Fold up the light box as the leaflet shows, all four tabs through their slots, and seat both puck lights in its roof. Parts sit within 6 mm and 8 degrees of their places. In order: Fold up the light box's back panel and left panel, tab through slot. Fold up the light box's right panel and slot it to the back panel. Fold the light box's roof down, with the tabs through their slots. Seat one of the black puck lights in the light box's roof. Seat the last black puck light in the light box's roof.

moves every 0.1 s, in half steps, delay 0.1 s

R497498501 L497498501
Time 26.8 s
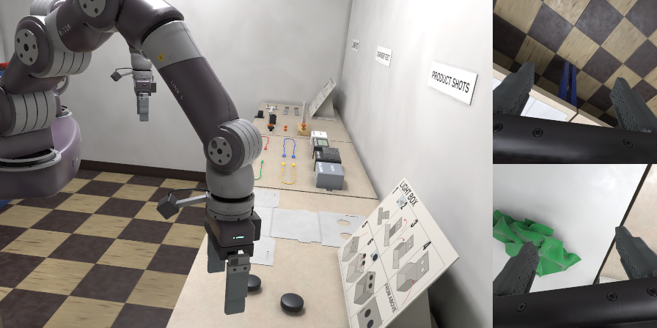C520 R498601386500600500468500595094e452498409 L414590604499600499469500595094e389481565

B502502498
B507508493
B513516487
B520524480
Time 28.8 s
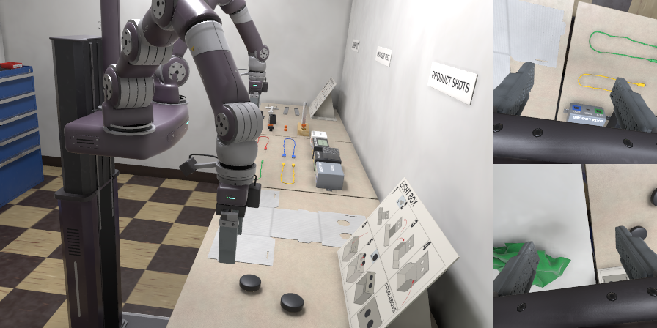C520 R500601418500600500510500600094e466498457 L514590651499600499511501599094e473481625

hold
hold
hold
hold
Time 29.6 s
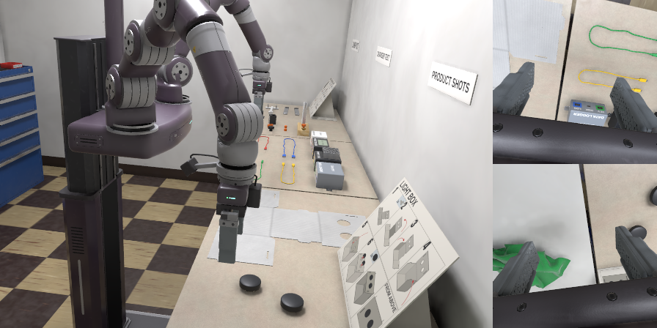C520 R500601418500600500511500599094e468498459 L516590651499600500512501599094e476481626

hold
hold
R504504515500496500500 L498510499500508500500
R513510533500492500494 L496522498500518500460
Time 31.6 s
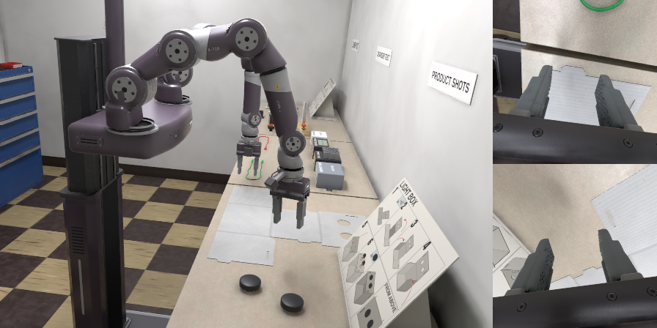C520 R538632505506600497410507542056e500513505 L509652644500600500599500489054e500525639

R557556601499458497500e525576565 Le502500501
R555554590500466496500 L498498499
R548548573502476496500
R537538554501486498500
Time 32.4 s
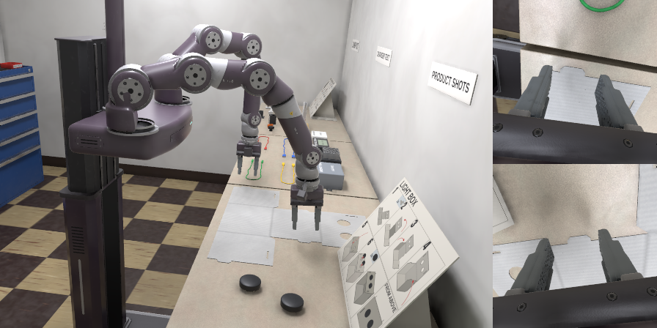C520 R555649533508600498401509511056e507537524 L510652645500600500599500489054e501525639

hold
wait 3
R497498497 L496496498
hold
hold
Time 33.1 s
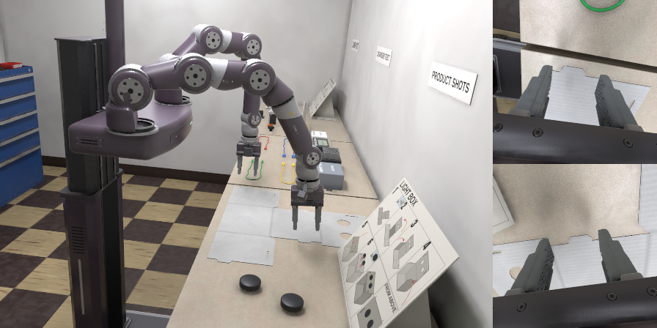C520 R555649532509600499401509512056e507538524 L509652644500600500599500489054e501525639

hold
L499510497
L499526497
L497542497
L497552497
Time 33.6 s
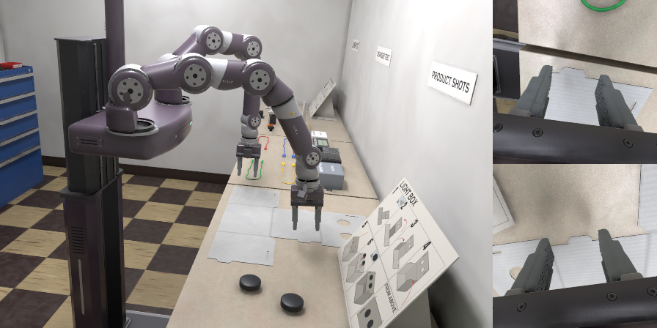C520 R555649532509600499401509512056e507538524 L509654644500600500599500489054e501527639

L497548497
L499536497
L498520499
L498510499
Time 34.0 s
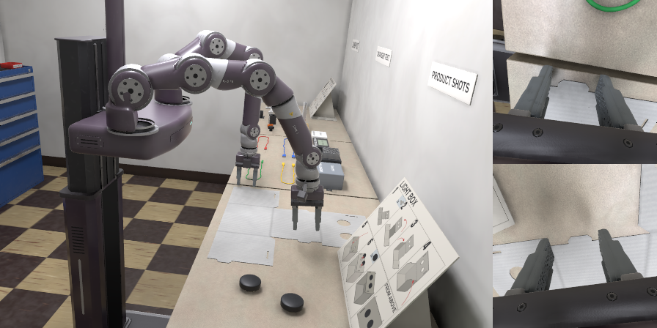C520 R555649532509600499401509512056e507538524 L509664644500600500599500489054e503537640

hold
hold
hold
R498498499 L499500497
L497498497
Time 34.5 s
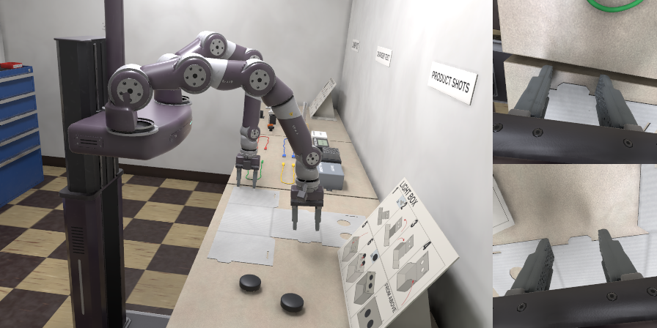C520 R555649532509600499401509512056e507538524 L509665644499600500599501489054e503538640

L497498492
Re498502499 L499500488e512500497
L498500490
L498500495500498500497
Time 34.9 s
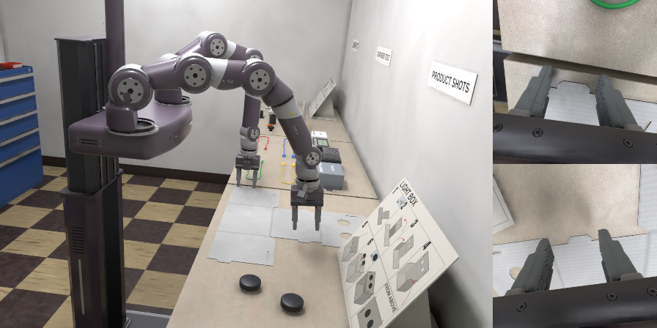C520 R555649532509600499401509511056e507538524 L509665643500600500599500489054e504538640

hold
L499500497501500498497
L499500497501500498500
L499500497500500500497
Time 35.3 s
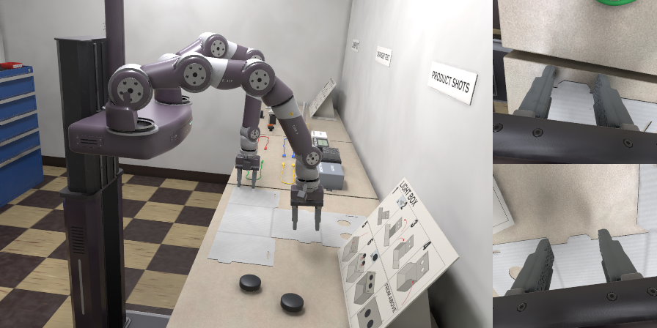C520 R555649532509600499401509512056e507538524 L509665643500600500599500489048e504538640

R498498499
L498500499501500498497
hold
L500500500500498500497
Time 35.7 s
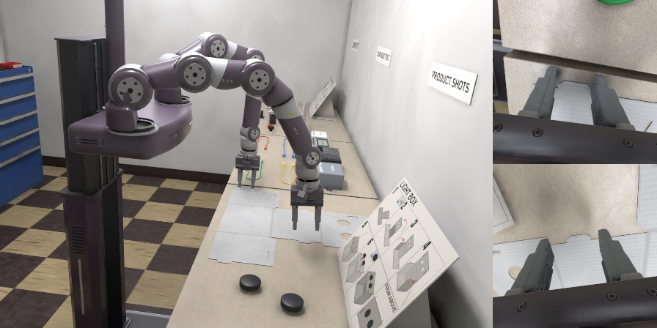C520 R555649532509600499401509512056e507538524 L509665643499600500599501489042e505538640

hold
L501500498501500498497
hold
L500500500501500498497
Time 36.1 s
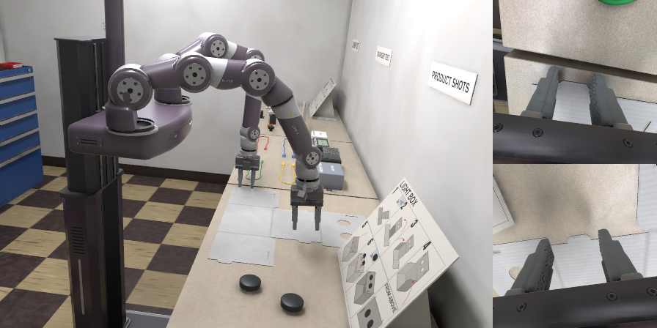C520 R555649532509600499401509512056e507538524 L509665643499600500599501489039e504538640

hold
hold
L500500500500500500496
hold
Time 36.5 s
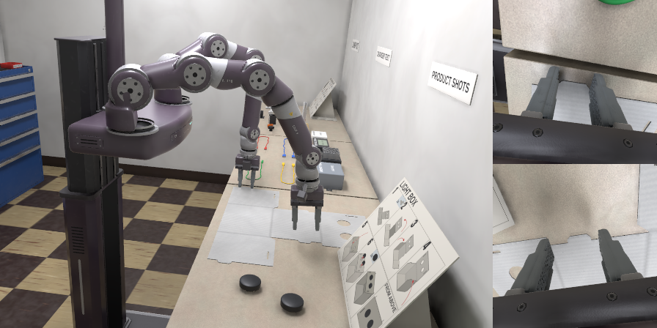C520 R555649532509600499401509512056e507538524 L509665642499600500599501489039e504538640

Le489502495
Le483504490
L498496504497500501500
L497490501491500500500
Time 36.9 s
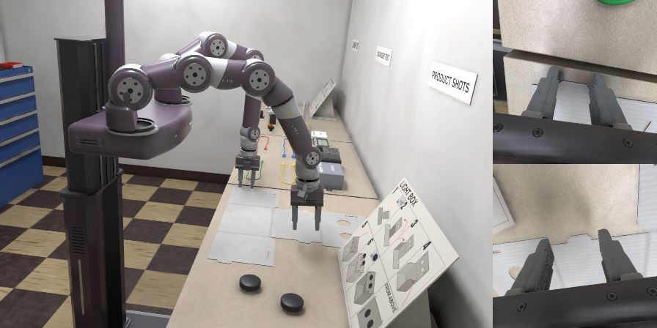C520 R555649532509600499401509512056e507538524 L509665643499600500599501489039e504538640

L497488497479500502500
L498488495470500499500
L500490496469500496500
L499492497475500497500
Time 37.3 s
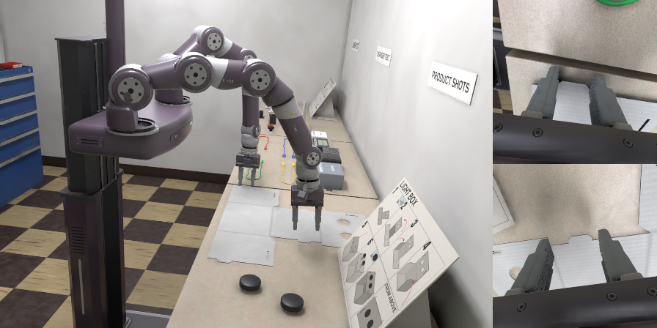C520 R555649532509600499401509512056e507538524 L509664643498599488599501489039e496539641

L499494497485500495500
L498494499494500493500
L496494498498498490500
L496494498498498490500
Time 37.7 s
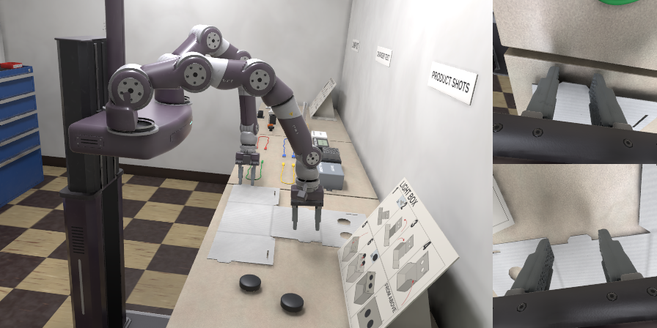C520 R555649532509600499401509512056e507538524 L509663642501597476599496489039e492540644

L496494498498500490500
Re502502501 L498494499500500491500e458512476
L496494498499500493500
Re502502501 L496494498498500495500e475508486
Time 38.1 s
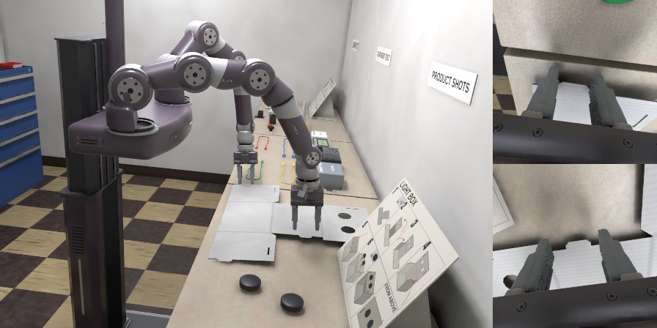C520 R555649532509600499401509512056e507538524 L509662642507597475599490489039e486541642

Le488504492
hold
L498498499501500498500
hold
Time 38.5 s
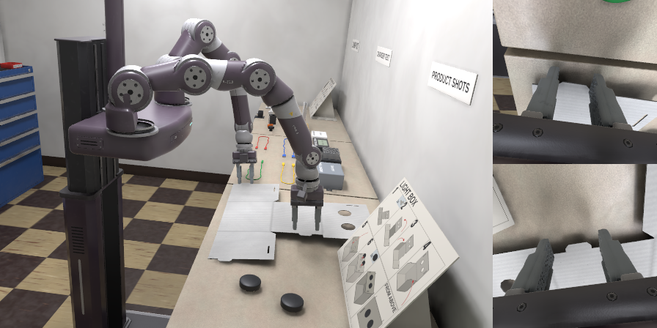C520 R555649532509600499401509512056e508537524 L509662642509596474599488489039e483542640

hold
R499504502502500501497
R500514504
R501526507501498503500
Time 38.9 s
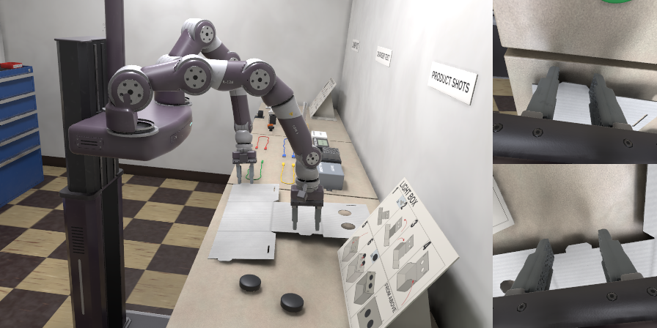C520 R555650533508600499401508512053e508538524 L509662642510596475599487489039e483542640

R502534510
R502536510502498501500
R501534507
R501528507
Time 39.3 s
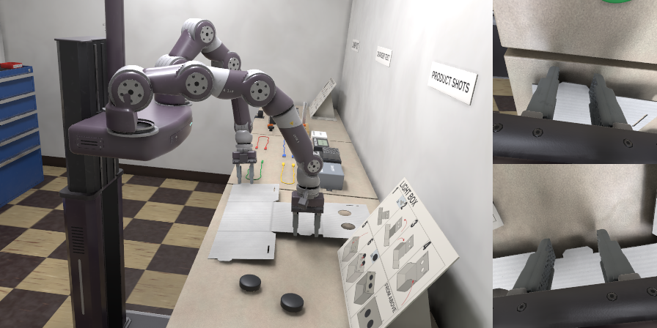C520 R556656535506600500401507510053e508546525 L509662642510596475599487489039e483542640

R501518507500500500500
R499508506
R497502505
hold
